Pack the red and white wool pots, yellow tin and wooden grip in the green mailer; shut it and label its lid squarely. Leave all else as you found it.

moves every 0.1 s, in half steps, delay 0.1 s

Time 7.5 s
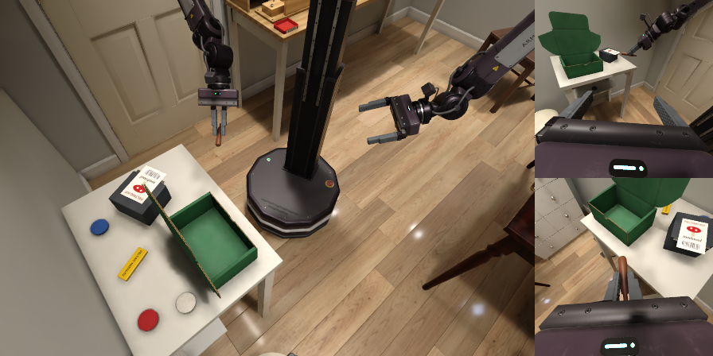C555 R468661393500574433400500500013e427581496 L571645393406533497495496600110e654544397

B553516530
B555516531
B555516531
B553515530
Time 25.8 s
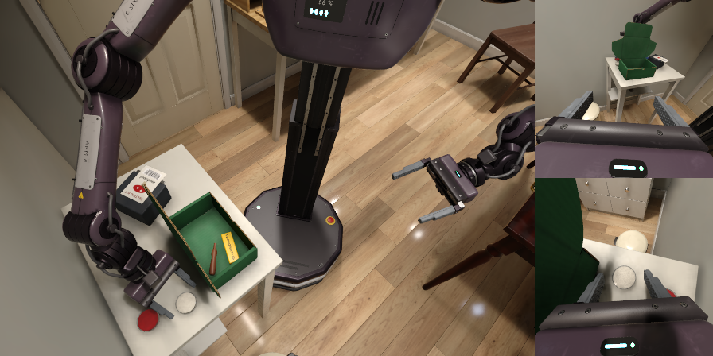C555 R453690290549582472450501414071e431583365 L584645338409533475472496596110e664544364

R502522501e520504480
R502512501e514502485
R501506503e511502490
R503506502e508502491
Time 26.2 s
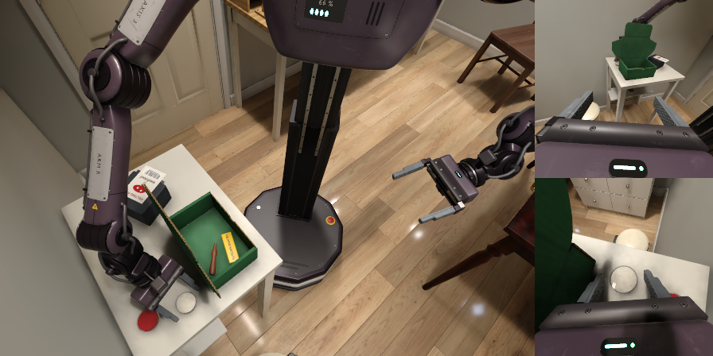C555 R453695290549582471449500414071e434584363 L584645338409533475472496596110e664544364

R501504503
hold
hold
R499498502500500500475
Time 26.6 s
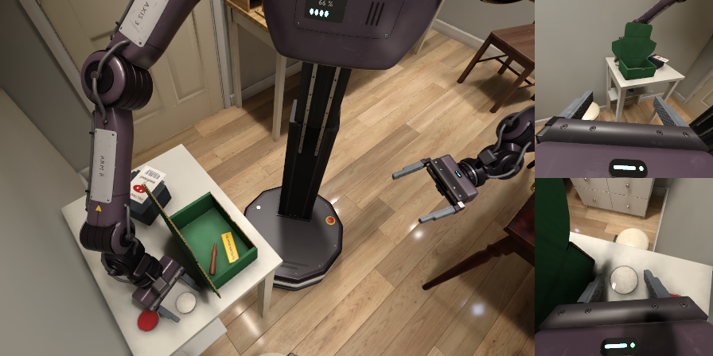C555 R454696290549582471449500414071e435584362 L584645338409533475472496596110e664544364

hold
R501498503
hold
hold
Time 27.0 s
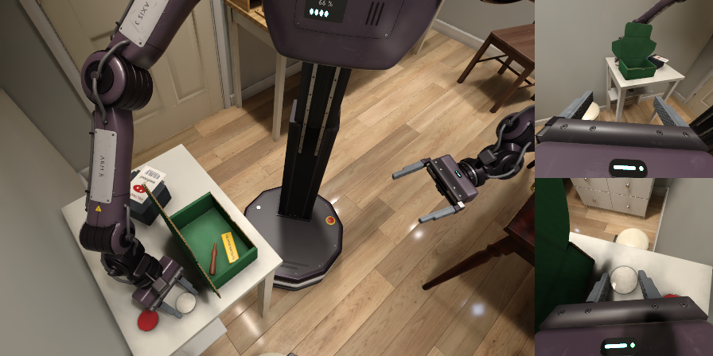C555 R454696290549582472450500414050e435584362 L584645338409533475472496596110e664544364

hold
R501496503
R498486503
R496472507
R489454514e454466528
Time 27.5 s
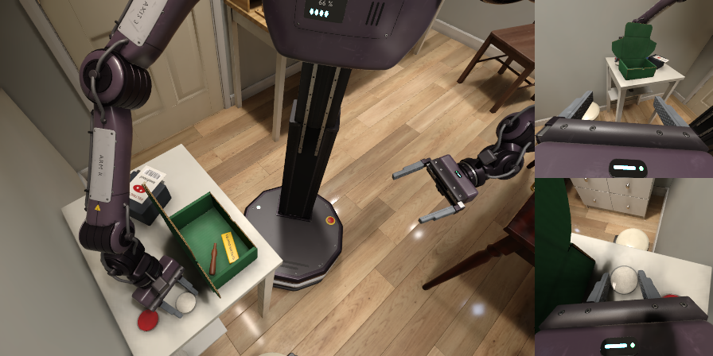C555 R453694290549582472449500414050e431582364 L584645338409533475472496596110e664544364

R480444523500502500500
R482452521
R486470517
R495486508
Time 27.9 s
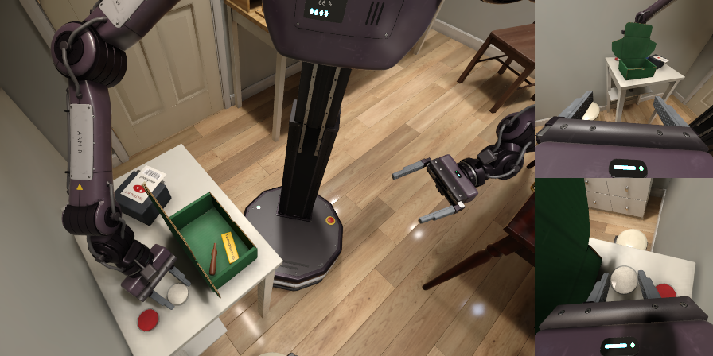C555 R450684294549582471448500414050e422575371 L584645339409533475472496596110e664544364

hold
R502498501
R499498502
hold
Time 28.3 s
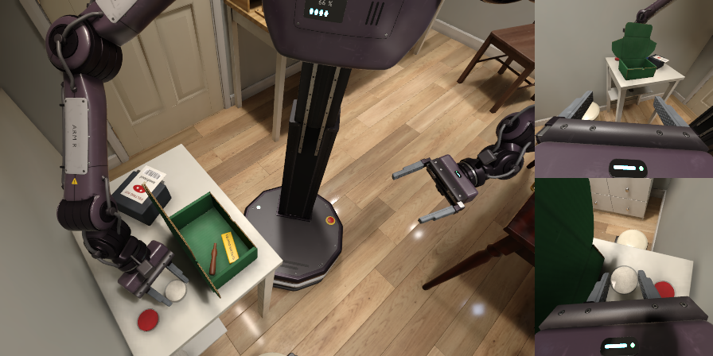C555 R450683294549582471449501414050e421575372 L584645338409533475472496596110e664544364

hold
R500500504
R500500504
hold
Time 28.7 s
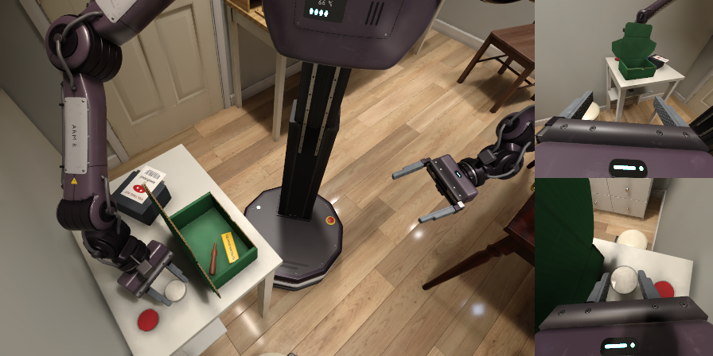C555 R449683294549582471449500414050e421575372 L584645338409533475472496596110e664544364

hold
R492488509500502500500
R485476516
R473458531500504500500
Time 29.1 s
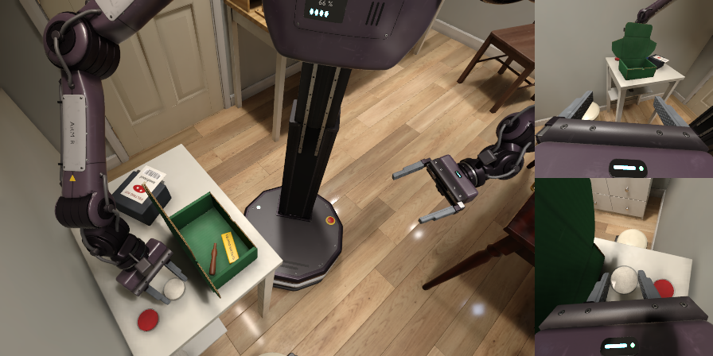C555 R448680296548583471448500415050e419573374 L584645338409533475472496596110e664544364

R465444544500506500500
R456434555502506501500
R452430560502506501500
R453428563502506501500
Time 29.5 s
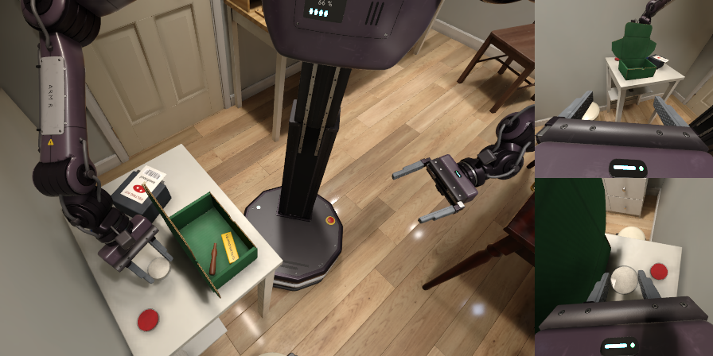C555 R438666307546583469444500417050e410562389 L584645338409533475472496596110e664544364

R456430565502506501500
R459428564501506503500
R464428565501506503500
R470430569503508502500
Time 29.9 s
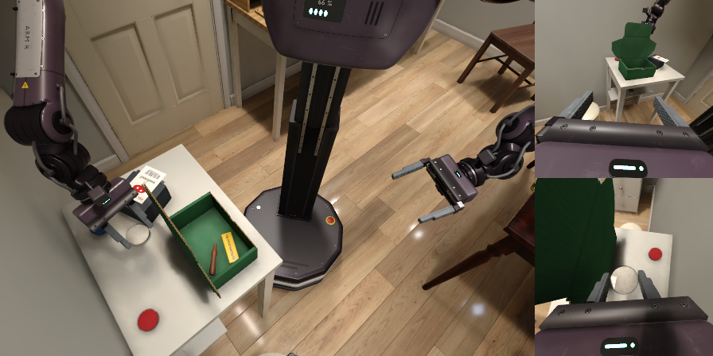C555 R429651321542585467439500421050e405546405 L584645338409533475472496596110e664545364

R477430573503508502500
R488432578502510504500
R502440582504510505500
R526462583506512506500
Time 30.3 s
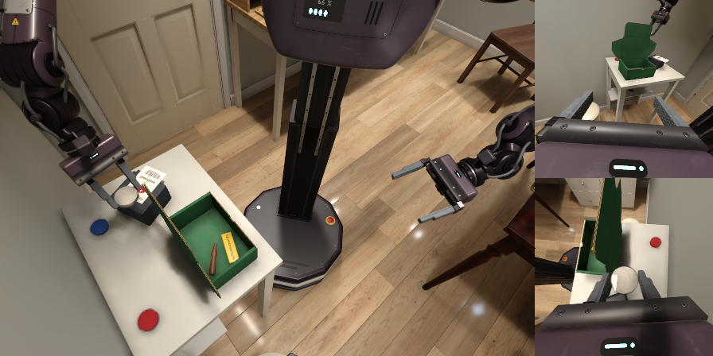C555 R426636338537587467433500425050e408528421 L584645338409533475472496596110e664545364

R549486576506512509500
R567518555506512509500
R577548532507510507500
R573568511507508507500
